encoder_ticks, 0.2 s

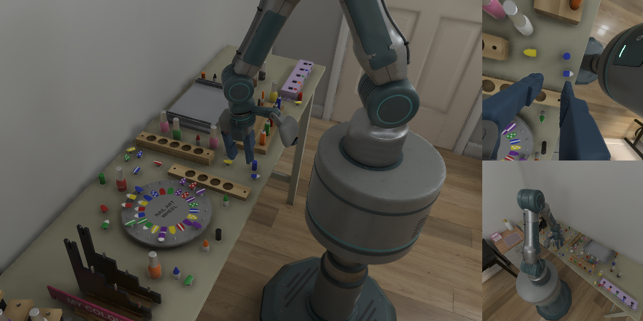R joints -40 24 135 -7 31 -60, 297 204 893, -8 -15 -98, -95 -27 12, 34. Torso joints 189. Base. Camera -248 969 1672, 46 -61 -64, -78 -63 5
1591,2316,3582,1965,2401,1368,34,189,0,0,2048

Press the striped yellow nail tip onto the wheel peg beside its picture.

1687,2287,3631,1920,2369,1275,34,189,0,0,2048
